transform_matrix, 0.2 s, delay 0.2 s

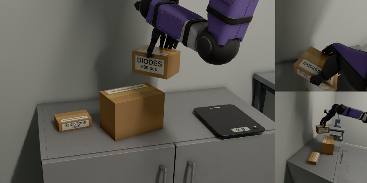R 506 38 229, 21 22 -95, 72 -69 0, 92, tips 16 -4 123, 21 104 118, 3 103 123, -12 105 119, -28 103 97. Camera -645 436 559, 89 -26 -37, -27 -96 2
matrix: 0.658 0.723 0.212 0.506 0.689 -0.691 0.217 0.038 0.303 0.004 -0.953 0.229; gripper: 0.092; thumb: 0.016 -0.004 0.123; index: 0.021 0.104 0.118; middle: 0.003 0.103 0.123; ring: -0.012 0.105 0.119; little: -0.028 0.103 0.097

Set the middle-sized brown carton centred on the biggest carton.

matrix: 0.416 0.900 0.131 0.470 0.859 -0.436 0.269 0.072 0.299 0.001 -0.954 0.236; gripper: 0.078; thumb: 0.016 0.025 0.123; index: 0.021 0.092 0.121; middle: 0.004 0.092 0.124; ring: -0.012 0.100 0.121; little: -0.028 0.102 0.098
